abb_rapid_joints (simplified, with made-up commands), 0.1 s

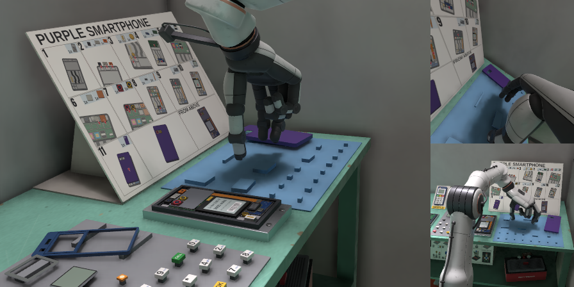R joints 3 24 80 -66 95 69, 658 -168 818, 0 0 -100, -6 -100 0, 90, tips 22 11 177, 34 122 178, 9 122 178, -14 57 93, -30 56 84. Torso joints 238. Base. Camera 281 654 1098, 47 -83 -30, -88 -47 -5
MoveAbsJ [3.4,23.7,79.7,-66.2,95.4,69.4], v10, fine, tool0;
g_MoveTo 90.0;
Set_thumb [21.6,10.8,176.8];
Set_index [33.7,121.9,178.3];
Set_middle [8.6,122.3,178.0];
Set_ring [-14.1,56.9,93.4];
Set_little [-30.5,55.6,84.5];
Set_torso [238.5];
Set_base [0.0,0.0,0.0];

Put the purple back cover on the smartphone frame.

MoveAbsJ [7.7,26.7,75.7,-66.4,94.0,67.5], v300, fine, tool0;
g_MoveTo 89.8;
Set_thumb [21.5,10.7,177.1];
Set_index [33.8,122.2,178.0];
Set_middle [8.6,122.9,177.4];
Set_ring [-14.2,57.0,93.2];
Set_little [-30.1,55.6,84.5];
